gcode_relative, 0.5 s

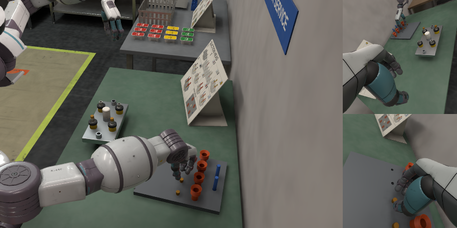R 880 -71 72, 0 0 -100, 50 87 0, 25, tips 21 35 153, 33 81 155, 9 81 155. L 452 578 303, 0 0 -100, -71 71 0, 50, tips 21 -23 153, 30 -93 155, 6 -94 154. Base. Camera 888 -952 981, -6 81 -59, 99 12 6

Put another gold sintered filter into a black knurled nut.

T1 G91 G1 X1.2 Y-2.2 Z-24.6 A0.0 B0.0 C0.0 S24.6
T2 G91 G1 X0.0 Y0.0 Z0.0 A0.0 B0.0 C0.0 S49.3
